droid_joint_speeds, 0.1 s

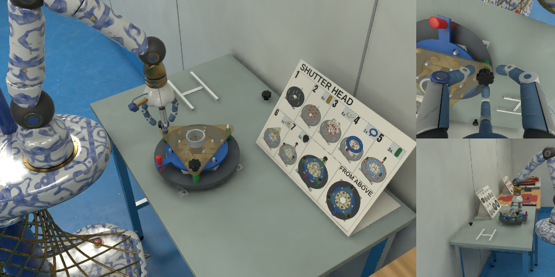R joints -1 9 -5 127 1 43 -93, 400 -21 121, 1 0 -100, 3 100 0, 46, tips 0 -31 147, 27 16 147, -27 16 147. Torso joints 534. Base. Camera 278 -1025 994, 18 70 -69, 96 -29 -4

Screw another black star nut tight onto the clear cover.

[0.25, 0.00, 0.28, 0.00, -0.06, 0.01, -2.15, 0.76, 0.000, 0.015, 0.000, -0.010, -0.005, 0.000, 0.013, -0.007, 0.000, 0.000, 0.000, 0.000, 0.00]
